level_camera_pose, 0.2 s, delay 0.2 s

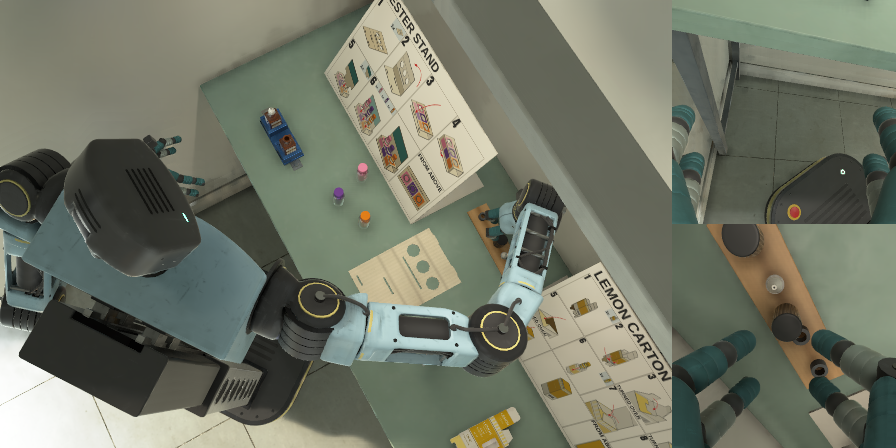R 372 1305 316, -1 100 1, -100 -1 3, 35, tips 19 -26 131, 19 26 131, -19 26 131, -19 -25 131. L -340 1369 479, 72 64 26, 49 -21 -85, 112, tips 19 66 131, 19 -66 131, -19 -66 131, -19 66 131. Base. Camera 2177, 0 97 24, 100 0 0
R593826329499600501400499503035t500500500i500500500m500500500r500500500 L415842370572564526549479415112t500500500i500500500m500500500r500500500 B500500500

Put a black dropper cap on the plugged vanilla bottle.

R593828329500600500400500504035t500499500r500499500
